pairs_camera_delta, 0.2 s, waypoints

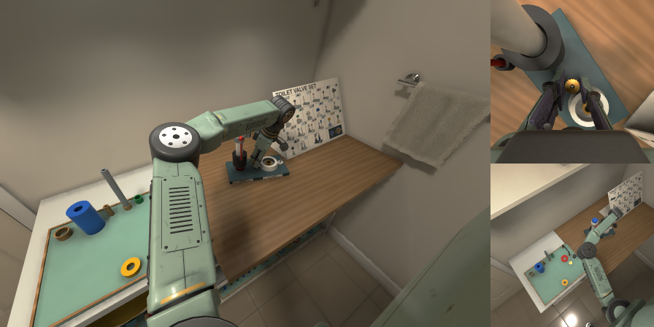R 43 -14 771, -28 64 72, 40 -60 69, 24. Base. Camera 1343, 0 -76 -64

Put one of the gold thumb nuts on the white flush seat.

position x=+0 y=+0 z=+0 rotation rx=+0.0 ry=-0.1 rz=-0.1 grip=-4
